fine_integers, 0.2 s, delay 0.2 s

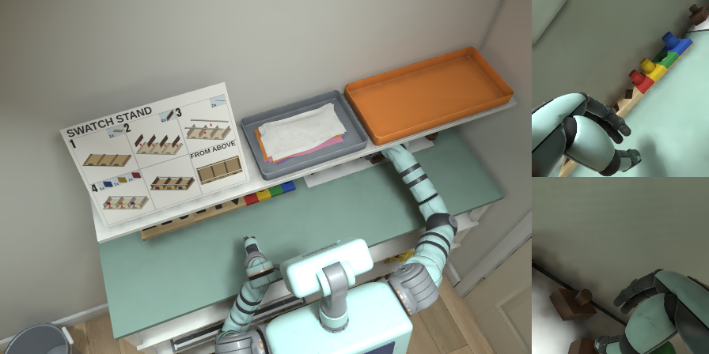R 649 -449 91, 13 -3 -99, 96 -24 14, 40, tips 12 13 104, 17 65 105, 3 65 105. L 417 101 103, 24 1 -97, -97 0 -24, 18, tips 13 -24 104, 18 -54 105, 3 -55 105. Base. Camera -141 199 1449, 51 -15 -85, -34 -94 -4
64858,-44915,9065,23940,18651,1363,3951,1226,1323,10414,1728,6524,10530,318,6545,10486,41746,10110,10277,-20936,20822,-2535,1808,1278,-2378,10433,1759,-5405,10500,314,-5487,10490,0,0,0

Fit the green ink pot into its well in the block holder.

65115,-51597,8997,24405,17832,1244,3953,1220,1331,10415,1725,6528,10527,321,6505,10485,41739,10113,10277,-20936,20813,-2557,1795,1276,-2403,10392,1761,-5401,10501,317,-5517,10489,5,0,0
